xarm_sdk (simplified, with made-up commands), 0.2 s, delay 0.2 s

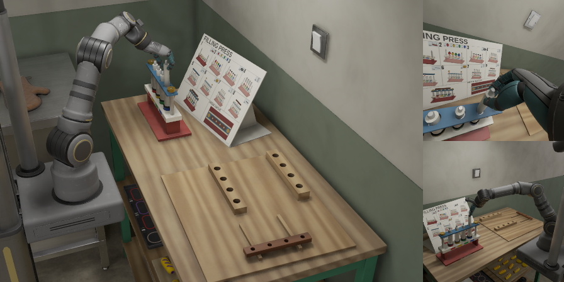R 457 369 269, 25 29 -93, 77 -64 0, 13, tips 12 27 105, 18 54 105, 3 52 105. Base. Camera -33 -1346 1085, 30 79 -54, 93 -36 0
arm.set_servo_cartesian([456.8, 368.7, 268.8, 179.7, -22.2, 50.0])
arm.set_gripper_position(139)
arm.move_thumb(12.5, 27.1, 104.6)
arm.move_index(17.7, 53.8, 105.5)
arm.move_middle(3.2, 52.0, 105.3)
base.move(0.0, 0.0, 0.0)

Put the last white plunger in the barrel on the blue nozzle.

arm.set_servo_cartesian([456.9, 368.8, 259.9, 179.7, -22.2, 50.0])
arm.set_gripper_position(5)
arm.move_thumb(13.7, 39.3, 100.7)
arm.move_index(17.1, 45.2, 102.8)
arm.move_middle(3.5, 49.1, 104.1)
base.move(0.1, -0.2, 0.0)
